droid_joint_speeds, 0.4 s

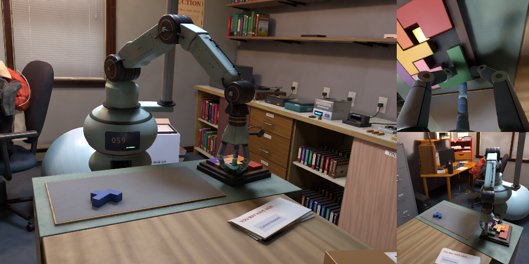R joints -32 53 70 -2 52 61, 510 341 52, -3 2 -100, 89 -46 -3, 27, tips 0 -21 146, 20 11 146, -18 11 145. Torso joints 296. Base. Camera 1531 -70 438, -94 26 -24, 25 97 6

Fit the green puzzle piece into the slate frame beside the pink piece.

[0.00, 0.03, -0.01, 0.00, -0.02, 0.00, 0.92, 0.000, -0.003, 0.001, 0.004, 0.004, 0.003, -0.007, 0.003, 0.003, 0.000, 0.000, 0.000, 0.000]
